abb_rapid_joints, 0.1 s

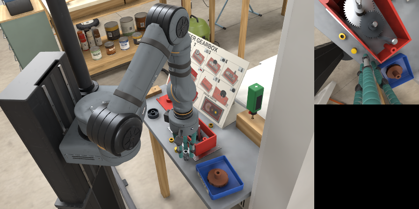R joints 51 -113 48 131 -4 1 -62, 289 119 902, 0 0 -100, 79 61 0, 30. Torso joints 886. Base. Camera 392 -555 1722, -21 74 -64, 98 17 -11
MoveAbsJ [50.9,-112.7,47.9,131.4,-4.3,1.0,-62.2], vmax, fine, tool0;
g_MoveTo 29.5;
Set_torso [886.1];
Set_base [0.0,0.0,0.0];

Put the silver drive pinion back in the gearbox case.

MoveAbsJ [51.7,-113.3,48.0,130.8,-5.0,1.5,-61.9], vmax, fine, tool0;
Set_base [-0.1,0.1,0.0];
